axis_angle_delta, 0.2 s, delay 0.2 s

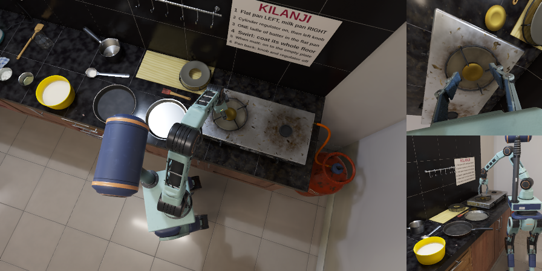R 347 431 1001, 20 9 -98, -15 99 6, 80. Base. Camera 149 -59 2244, 6 28 -96, 98 -20 0

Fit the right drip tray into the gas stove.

position: -4.6 11.2 -0.1; rotation: 0.21 0.44 -0.87 15.0
base: 0.0 0.0 0.0
